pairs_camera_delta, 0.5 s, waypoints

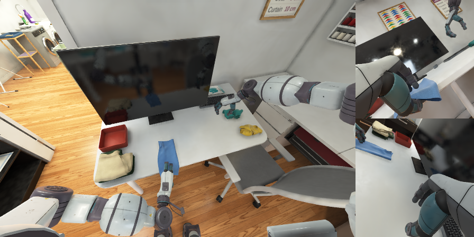R 348 -43 906, 0 68 74, -97 -18 16, 57, tips 21 19 153, 30 96 155, 6 97 155. L -53 326 759, -1 -11 99, 0 99 11, 30, tips 21 -31 153, 30 -81 155, 6 -82 155. Base. Head -5 48. Camera 1073, 0 -67 -74

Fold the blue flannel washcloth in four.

R: position x=+0 y=+0 z=+0 grip=+1 thumb thumb_x=+0 thumb_y=+1 thumb_z=+0 index index_x=+0 index_y=+0 index_z=+0 middle middle_x=+0 middle_y=-1 middle_z=+0 | L: position x=+0 y=+2 z=-6 grip=-18 thumb thumb_x=+0 thumb_y=-10 thumb_z=+0 index index_x=+0 index_y=+10 index_z=+0 middle middle_x=+0 middle_y=+10 middle_z=+0 | base forward=+0 left=+0 turn_left=+0.0
